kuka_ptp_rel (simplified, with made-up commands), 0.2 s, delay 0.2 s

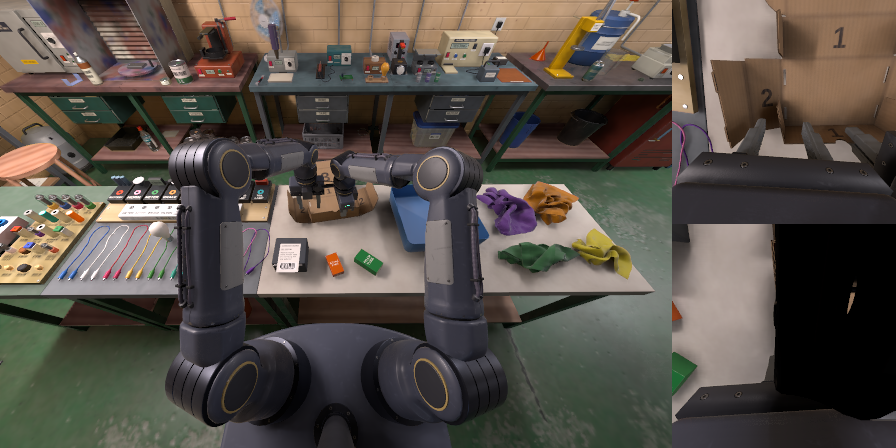R joints -12 61 13 70 -35 61 -62, 569 -25 40, 2 0 -100, 98 19 2, 2. L joints -16 54 -6 71 -18 60 27, 578 96 73, 1 1 -100, 8 -100 -1, 52. Torso joints 373. Base. Head 0 54. Camera 45 1 690, 59 0 -81, 0 -100 0

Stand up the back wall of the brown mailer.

R: GRIP(0.0)
L: PTP_REL {A1 2.31, A2 2.50, A3 3.05, A4 -5.76, A5 -3.11, A6 2.29, A7 -16.13}
L: GRIP(72.8)
